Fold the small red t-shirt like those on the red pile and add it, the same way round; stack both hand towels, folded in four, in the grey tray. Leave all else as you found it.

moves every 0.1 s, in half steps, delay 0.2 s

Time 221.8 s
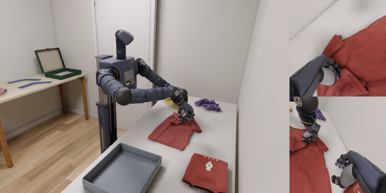C522 R568644520500600500595500531032t515523624i521570625m504570625r488571622l472573609e476589472 L577679577459591512414458527000t516453621i522442626m503446624r487449622l472447609e553637655

hold
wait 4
Lt501491495i498510496m501500499r500494500l500495501
L502500499t499510502i499497499m501490501r500487500l499489501
Lt499522503i499489500m501485501r500483501l500482500
Lt499525503i499487500m500486501r501490499l501486499
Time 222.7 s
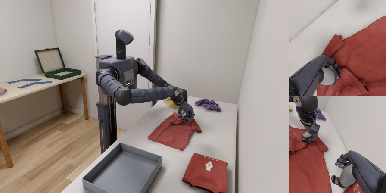C522 R568644520500600500595500531032t515523624i521570625m504570625r488571622l472573609e476589472 L577679577460591512413458527000t516454621i522441625m504443624r487444622l472442610e553638655

Lt500517502r500492499l501491499
Lt500506500i500497500m500497500
hold
Lt500499500
L502498499
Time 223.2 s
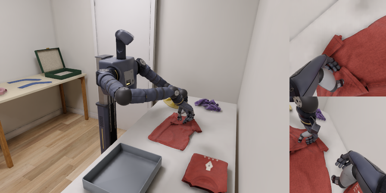C522 R568644520500600500595500531032t515523624i521570625m504570625r488571622l472573609e476589472 L577679577460591512413458527033t515477624i521430625m504429625r487430621l472427609e553637655

L504498499
L506498498
L507498497
L507498497
L509498496
L509496496
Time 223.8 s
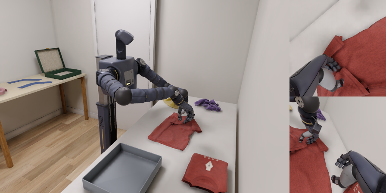C522 R568644520500600500595500531032t515523624i521570625m504570625r488571622l472573609e476589472 L579679577460591512413458527032t515477624i521430625m504429625r487430621l472427609e554637654

L511492496499500498500
L513486495498500490500
L517476493495500482500
L522468489493500477500
L527464487493500477500
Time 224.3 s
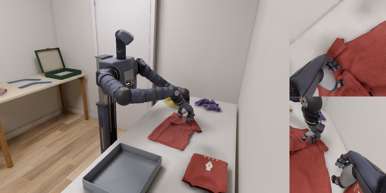C522 R568644520500600500595500531032t515523624i521570625m504570625r488571622l472573609e476589472 L582677575464593511412462528032t515477624i521430625m504429625r487430621l472427609e555636654

L532466483495498481500
L535470480495494482500
L539476474495494482500
L542476471495494482500
L547476467495494482500e513484472
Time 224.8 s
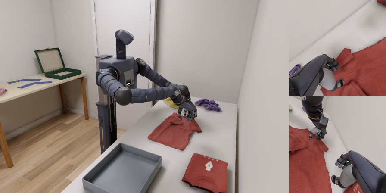C522 R568644520500600500595500531032t515523624i521570625m504570625r488571622l472573609e476589472 L591668571482598506406481527032t515477624i521430625m504429625r487430621l472427609e557633651

L552476463495494482500e513482467
L555478459495494482500e511484461
L551482461494496485500
L532490477496498491500
L510496492
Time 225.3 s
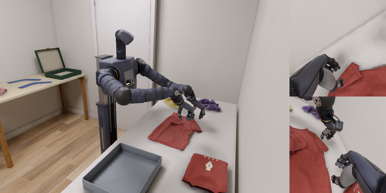C522 R568644520500600500595500531032t515523624i521570625m504570625r488571622l472573609e476589472 L605662561497600501403497522032t515477624i521430625m504429625r487430621l472427609e560629641

hold
hold
R499524475499518498500 L499504503500496500500
R496550450499534498500 L499510503501492502500
R495560442501540497500 L496512501501490504500
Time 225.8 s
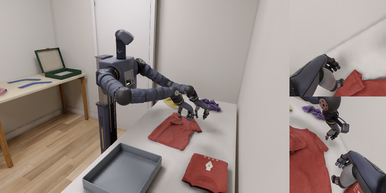C522 R568644520500600500596500530032t515523624i521570625m504570625r488571622l472573609e475590472 L608661559500600500402500522032t515476624i521430625m504429625r487430621l472427609e560629640

R495558448501538497500 L496514500501490502500
R495554455500538500500 L496518501501490502500
R498552462500540500500e496524501 L497520503499490503500
R498550468499540498500e502526506 L499522503500490504500
R499548475497538499500e505526507 L498524501501492504500
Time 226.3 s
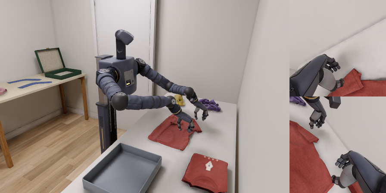C522 R567661505501600501599499490032t515523624i521570625m504570625r488571622l472573609e471598471 L607666559497600500401497512032t515476624i521430625m504429625r487430621l472427609e559631638

R499546481499538498500 L500524500501492502500
R498546488499538498500 L500526500501492502500
R499544496499524498500 L500530500501494502500
R501542502 L500536500
R500538500 L498538501
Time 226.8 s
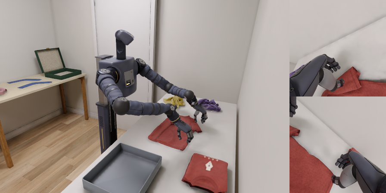C522 R567673500503600499592497460032t515523624i521570625m504570625r488571622l472573609e473606474 L607672559495600500400495505032t515476624i521430625m504429625r487430621l472427609e557633636

R499534498 L498536501
R498528501 L500528500
R500520500 L500520500
R501514502 L500514500
R501510502 L500510500
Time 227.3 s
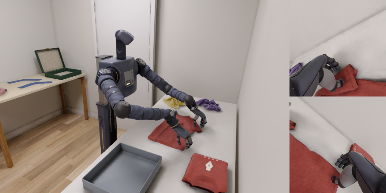C522 R567682500503600499591497459032t515523624i521570625m504570625r488571622l472573609e474610475 L607681559495600501400495504032t515476624i521430625m504429625r487430621l472427609e555636636

L500506500
hold
hold
hold
R497500499t500504500i500496500m500495500r500495500l500495500 L498498501t500495500i500505500m500505500r500504500l500505500
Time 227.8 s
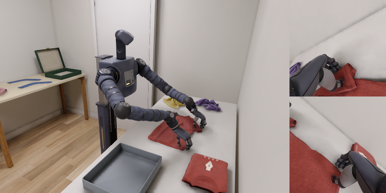C522 R567683500503600499591497459032t515523624i521570625m504570625r488571622l472573609e474611476 L607683559495600501400495504032t515476624i521430625m504429625r487430621l472427609e554637636

L498498501499500498500
R496502501t500504500i500496500m500495500r500495500l500495500 L496500501i500505500m500505500r500504500l500505500
Rt500504500i500496500m500496500r500495500l500496500 L496502501499500498500t500496500i500504500m500505500r500504500l500504500
R497500503t500504500i500496500 Lt500495499m500501500r500506500l500506500
Rt500504500i500496500m500495500r500495500l500495500 L497500499t501483495i500509497m500504498r500506500
R498502501t500504500i500496500m500495500r500495500l500495500 L496500500t503473489i499515495m500507497r500505500l500505500e503496503
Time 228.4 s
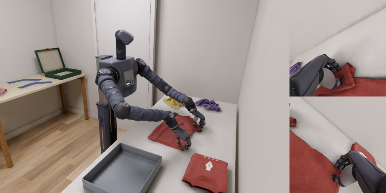C522 R566683501503600499591497459020t515529624i521564625m504563625r488563622l472566609e474611475 L606683560496600500400496504018t515470624i521437625m504436625r487436621l472435609e554637637

R496500501t500504500i500496500m500495500r500495500l500495500 L496500500t503474489i499514495m500508497
Rt500504500i500496500m500495500r500495500l500495500 L497498499499500498500t502483492r500502500
R498502501t500504500i500496500m500495500r500495500l500495500 L497500499t502483493i500512496m500505499r500502500l501502500
R498502501t500504500i500495500m500495500r500495500l500495500 L496500501t502482492i500513495m500505499r500502500
R496500501t500505500i500495500m500494500r500495500l501495500e502494499 Li499514495m500506499r500502500l500502500
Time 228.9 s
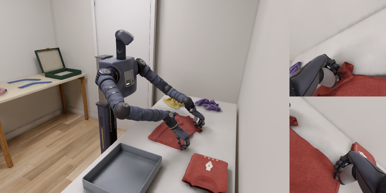C522 R566683501503600499591497459007t515535624i521558625m504556626r488556622l472558609e473611475 L605683559497600500400497504000t516457621i521441624m504441623r487442621l472440609e554637637

Rt500505500i500495500m500494500r500495500l501495500 Lt502481491i499515495m500507498r500503500l500503500
Rt500505500i500495500m500494500r500495500l500495500
Rt500506499i500494499r500496500l500496500 L499502498t503480490i499516494r500502500l500502500
Rt500508500i500493499 Lm501507497r500502500l500502500
R500502500t501511497m501495498 Lt502479490i499517493
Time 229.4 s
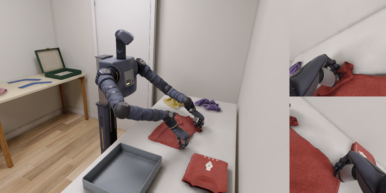C522 R565683501503600499591497459000t515537625i521553626m504550627r487548622l472550609e473610475 L605683560497600500400497504000t516457621i521442625m504443624r487445621l472444609e554637637

Rt502523491i498488495m501492495
Rt503536484i497481491m501489493 L500500500i499517494
Rt504539482i497479490m501489493 Lr500501500
Ll500501500
Rt504535483 Lt502478489i499518493m500507497r500501500
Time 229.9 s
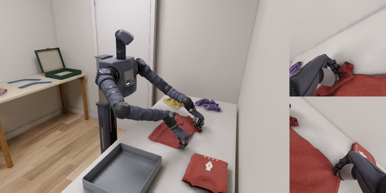C522 R565683501503600499591497459000t515542625i522551626m502548626r487547622l472549609e473610475 L605683559497600500400497504000t516457622i521442626m504443624r487447621l472445609e554637637

Rm503490495
Lr500501500
Lm501508497
Lt502477489l500501500
R500498500 L498494501502502499500
R494482502498500494500 L493472503500512494500r500501500
R490468506496500491500 L486454508498520490500
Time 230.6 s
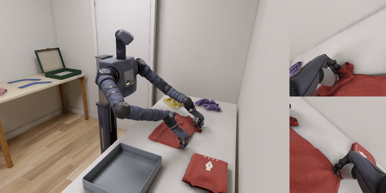C522 R565683501503600499591497459000t515543625i523551626m502549626r487547622l472549609e473610475 L605683560497600500400497504000t517456622i524443626m504444625r487448621l472447609e554637637

R478462511496500489500 L475448514498522488500
R472464515493500488500 L464450518498524488500i496518493
R466470517494502490500 L457458523498524490500
R463476521496500489500 L452466525498524490500m500507497
R459484520496500489500e470500488 L449476528498522488500t503477489i498519492l500501500e496494562
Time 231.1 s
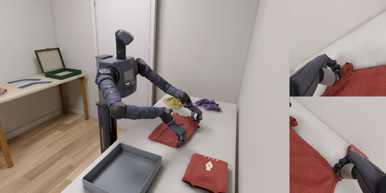C522 R561675504512599495590487459000t515543625i523551626m502549626r487547622l472549609e467609472 L599671563507600498403507523000t516456622i522442626m505445624r487449621l472447609e555636650

R457492521496500489500e473504491 L445488530496522489500i499519492m500507497
R459500522496500489500e474512495 L447500529495524491500r500501500
R461510522494500490500i496480491e476518499 L453512527495524491500t504477488i500520492m501508497
R466516517494500490500 L459524522494524490500
R473524513496500489500 L466536517494524490500l500501500
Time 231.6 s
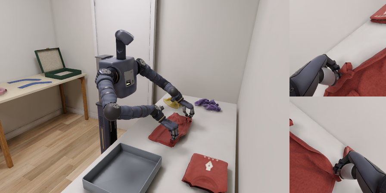C522 R550672509522597491588476460000t514543625i523551626m502548626r487547622l472549609e459612470 L586667570516598492411518543000t516455622i522442626m504445625r487450621l472448609e552635667

R480530510496500489500m503490494 L477544513494522490500t503476488
R488530507496500491500 L487542510495520491500
R495518504 L493526505
Li499521491r500501500
Lm500508496
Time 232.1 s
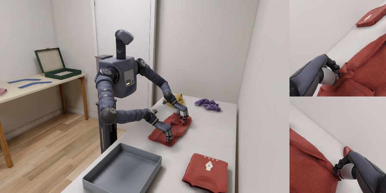C522 R545679512531594486586466461000t514543625i522550626m502548626r487547622l472549609e455618471 L579677573522596484423528558000t516455622i520442626m505446625r487450621l472449609e546636677

hold
hold
hold
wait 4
R493502503499500496500 L491502505496504495500
R486506508497500493500 L481504512492508490500
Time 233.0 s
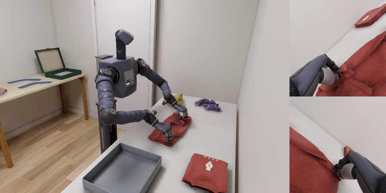C522 R545679512531594487586466461000t514543625i522550626m502548626r487547622l472549609e455618471 L579677573522596483423528558000t515456622i516441626m504446625r487451621l472449609e546636677

R480506510495500491500 L476506516491510488500
R480506510495500491500 L477504513492510490500
R486508508497500493500 L480506510493508492500
R490508506498500494500t504533484 L482508509493506492500i503520492
R491504504t503523490i498489495m502496497r500504500l499504501 L486504508t502485493i504516494m501503498r500496501l500496500
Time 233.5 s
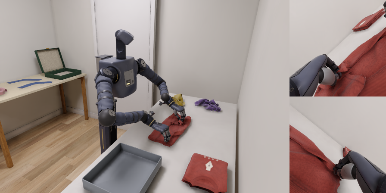C522 R541680514537591483583459463000t514543625i522550625m502548626r487547622l472549609e452621472 L574678576528593476430537561000t515456622i516441626m504446625r487451621l472449609e541636684

R491502504t501502497i499504499m502507499r499511501l499512501 L490500506t500502500i504502499m500495500r500489501l500493500
R494500502t501487500i499513501m501514500r499517500l500514500 L491498504t499515502i503494499m500489501r500486500l500485500
R494500502t501484500i499514500m501512500r500514500l501514499e504496499 L493498503t498517502i501493499m500489501l500488500
R493500505t501484500i498513499m501512499 L493498505t499515501i501493499r500492500l500491500
R493498505t500498499i499501499m501501499r501499500l501500500 L491498505t500505500i501498500m500498500r500497500l500497500
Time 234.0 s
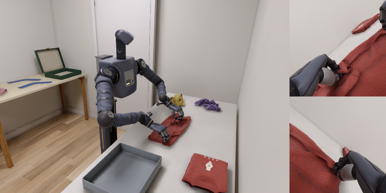C522 R539681515539591482583458463006t515537624i522558626m503558626r487560622l472561610e452622472 L571678577530591473432541561009t516463624i520439625m504439625r487440622l472438609e539636687

R491496505501500502500t500495500i500505500m500506500r500505500l500506500 L491496505501500502500t500507500i500493500m500494500r500492500l500492500
R491494504501500504500t500494500i500506500m500507500r500508500l500507500 L493496503503500503500
R493492503501500504500 L493494503503500503500t500504500i500495500
R494492502503500503500i500503500 L493494503503500503500
hold
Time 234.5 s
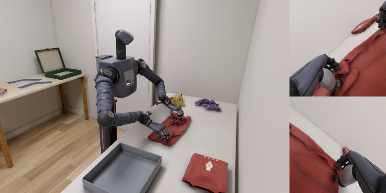C522 R537680516537591483583459463030t515525624i521570625m504570625r487570622l473572609e451621472 L569677579529592474432539562033t515477624i521429625m504430626r487429622l472427609e539636688

R498498501501500502500
hold
L500500500
hold
R500496500 L498496501501502502500
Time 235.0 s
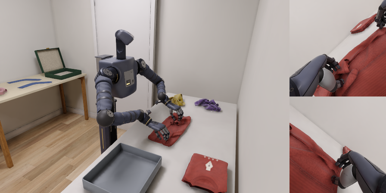C522 R536679516536592484584461462034t515522624i521571625m504572625r487572622l473573609e451621471 L568677579528593475432538562034t515477624i521429625m504429626r487428622l472426609e540635688

R498478501503494507500 L499480503504506505500e520476503
R497458503506488515500 L500464506508508510500
R500446504507484517500 L499456509511510511500
R503446503507482517500 L499456513513512512500
R508448505504476516500e505442485 L498458518513518510500
R515450511501470514500 L498458522512522508500
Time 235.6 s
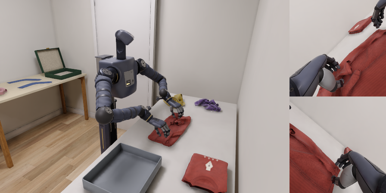C522 R536671517528596491590471469034t515522624i521571625m504572625r487572622l473573609e450611467 L568670581520596479434529569034t515477624i521429625m504429626r487428622l472426609e546626689

R526452518499468515500 L500458532512522508500
R537454522499468515500 L501458542512524508500
R548454529501468514500 L502460551512524508500
R557454536501468514500 L505462558514522508500
R565454541501468514500 L506462566514522508500
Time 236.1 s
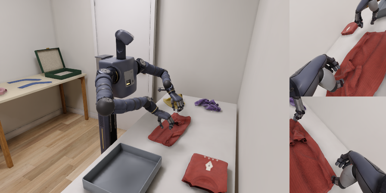C522 R542658521515599497599485495034t515522624i521571625m504572625r487572622l473573609e457598466 L567658590510599488448515584034t515477624i521429625m504429626r487428622l472426609e548609698

R573456545501468513500e581448526 L504460571512524508500
R581458548499466513500 L504462578512524508500
R581462548499470513500 L506464577509522507500
R553476531501482508500 L504478550507514506500
R517492511 L500492517
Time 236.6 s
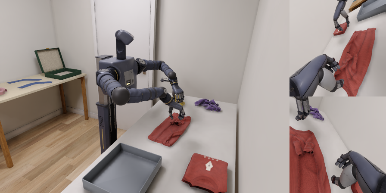C522 R561646533502600500597498525034t515522624i521571625m504572625r487572622l473573609e480585474 L568648609502600498466502594034t515477624i521429625m504429626r487428622l472426609e538592711

hold
hold
hold
hold
L501502502
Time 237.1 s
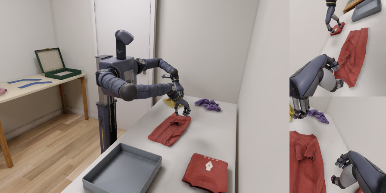C522 R565644535500600500595500530034t515522624i521571625m504572625r487572622l473573609e482585476 L569646613500600500470500595034t515477624i521429625m504429626r487428622l472426609e537591711

R501502502 L501502502
hold
hold
hold
B500500501
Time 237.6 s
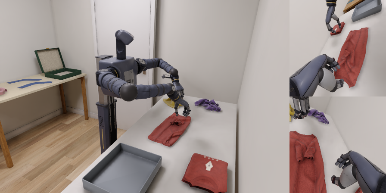C522 R565645536500600500595500530034t515522624i521571625m504572625r487572622l473573609e482585476 L569646613500600500470500595034t515477624i521429625m504429626r487428622l472426609e537591712

B500500511
B500500528
R499498503500498500500 L499500503 B500500544
R500498506 B500500546
B500500535
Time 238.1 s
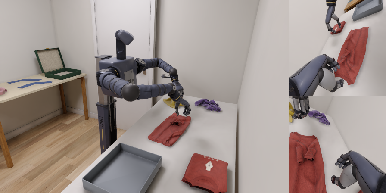C522 R569645542500600501594500535034t515522624i521571625m504572625r487572622l473573609e491585478 L568646619500600500465500594034t515477624i521429625m504429626r487428622l472426609e529591718

B500500516
R499500492 L500500494
hold
hold
R499500503
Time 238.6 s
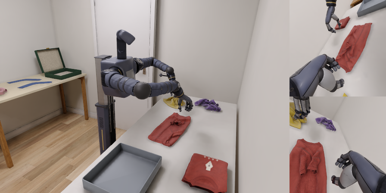C522 R573644553500600500590500543034t515522624i521571625m504572625r487572622l473573609e499585482 L566647630500600500457500590034t515477624i521429625m504429626r487428622l472426609e521591723

hold
hold
L499498498
hold
hold
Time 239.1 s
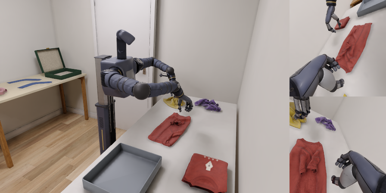C522 R573644552500600500590500543034t515522624i521571625m504572625r487572622l473573609e498585481 L566647630500600500457500590034t515477624i521429625m504429626r487428622l472426609e522591723

R513514527500496500500 L503514497498512501500
R526530550500490500500 L507528491498524501500
R532538560500488500500 L511536489498528501500
R534540560500490500500 L513536489497528499500
R532536560500490500500 L508534488497528499500
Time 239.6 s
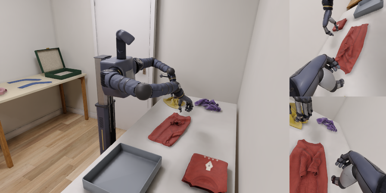C522 R576648559500600500588500547034t515522624i521571625m504572625r487572622l473573609e505588488 L567650628499600499468501595034t515477624i521429625m504429626r487428622l472426609e524594721

R528536560499488498500e541520555 L506532489497528499500
R530536559499488498500e536518555 L506532489497528499500
R530536559500490500500e536520559 L508534488498528501500
R532536560500490500500 L509534490498526501500
R532536560499488498500 L511534489497526499500
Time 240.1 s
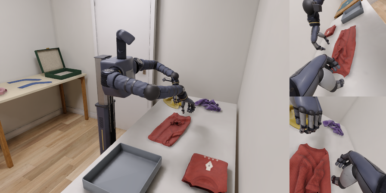C522 R585659575500600500583500556034t515522624i521571625m504572625r487572622l473573609e516594503 L570660625500600497493503600034t515477624i521429625m504429626r487428622l472426609e530601716

R530536559500488500500 L508534488497528499500
R530536559502490499500 L508532488497528499500
R532536560501490497500 L509532490497528499500
R532536560499490498500e511546579 L509534490498528501500
R530534559499490498500e505558584 L509534490498528501500
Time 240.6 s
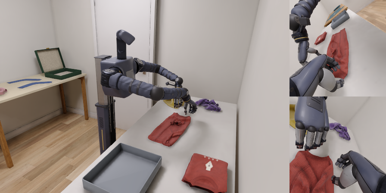C522 R593669592499600500577500564034t515522624i521571625m504572625r487572622l473573609e522603521 L572669622499600495519505598034t515477624i521429625m504429626r487428622l472426609e536609710

R527534554500490500500e502546587 L508530488497526499500
R517522534e499522558 L505518492499516498500
L501506497
hold
hold
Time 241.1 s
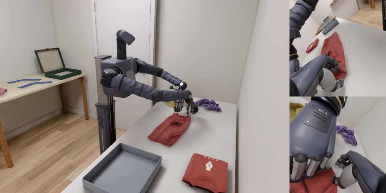C522 R600676605499600500571501570034t515522624i521571625m504572625r487572622l473573609e523612538 L574676620498600494539507592034t515477624i521429625m504429626r487428622l472426609e539614703

hold
R500500500
hold
R499500498 L499498498
hold
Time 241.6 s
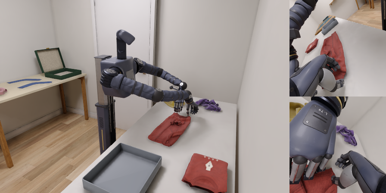C522 R600676604500600500572500570034t515522624i521571625m504572625r487572622l473573609e523612538 L574676620498600494538506592034t515477624i521429625m504429626r487428622l472426609e539614704

hold
hold
R501508497 L499508496
R502518495 L498516494
R503522497502498499500 L497522493502500499500
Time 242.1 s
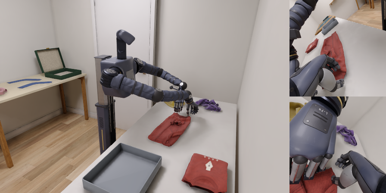C522 R600676604500600500572500570034t515522624i521571625m504572625r487572622l473573609e523612538 L574676620498600494538506592034t515477624i521429625m504429626r487428622l472426609e540614703

R503522497 L498522494
R502518499 L499518496
R500514500 L499514498
R498512501 L499514498
R499512498 L498514501
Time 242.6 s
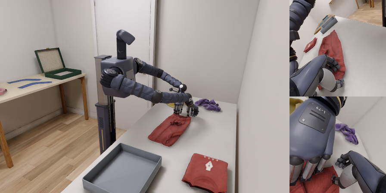C522 R601682603500600501571500571034t515522624i521571625m504572625r487572622l473573609e522615540 L574681618498600495538505592034t515477624i521429625m504429626r487428622l472426609e540616702

R500508500
L500502500
hold
Rt500503500i500496500m500497500r500495500l500496500 Lt500496500i500503500m500505499r500505500l500504500
Rt500504500i500495500m500491500r500494500l500495500 Li500504500l500505500
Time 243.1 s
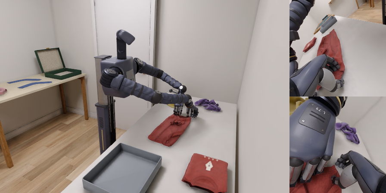C522 R600684603500600501571500570034t515522624i521571625m504572625r487572622l473573609e521616541 L574683618498600495538506592034t515477624i521429625m504429626r487428622l472426609e540617701

R499500498i500495500m500496500r500494500l500495500 Lt500496500i500504500m500505500r500506500l501505500
Rt500504500i500495500m500496500r500494500l500495500 Lt500497500i500504500m500504500r500505500l501505500
Ri500496500m500497500 Lt500497500i500504500m500504500l500505500
Rt500503500i500497500 Lt500497500i500504500m500503500l500503500
Rt500504500 Lt500499500i500502500m500499500r500502500l500502500
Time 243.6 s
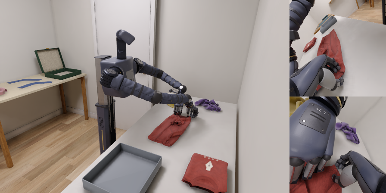C522 R600684603500600500571500570023t515527624i521564625m504564625r487563622l472566609e521616541 L574683618498600495538506592022t515472624i521434625m504436625r487436622l473434609e540617701

Rt499500500m500501500r500499500l500498500 Lt501490497i499505498m500502499r500504500l500504500
Rt501511497i500494498m500497499r500495500l500494500 Lt502479493i499511497m500506498r500504500l500504500
Rt502521493i499488496m500494498r500494500l500494500 Lt503474489i499514495m500508497
Rt502523492i499487496m500493498 Lt502482493m500506498r500502500l500502500
Rt501513495i500493498l500498500 L499500498t501490497i500507498r500502500l500502500
